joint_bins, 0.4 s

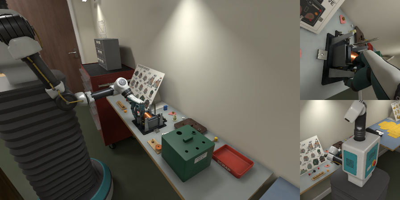R joints 10 1 80 -42 -78 39, 431 -356 858, -29 -31 -91, 72 -69 1, 12, tips 15 28 124, 15 65 125, 7 45 63, -10 43 56, -22 42 51. Torso joints 455. Base. Camera 14 -970 1333, 58 69 -44, 76 -65 -3

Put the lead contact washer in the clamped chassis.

129 129 141 131 118 118 41 128 126 128 128 129 128 128 128 128 128 128 128 128 128 128 128 128 128 128
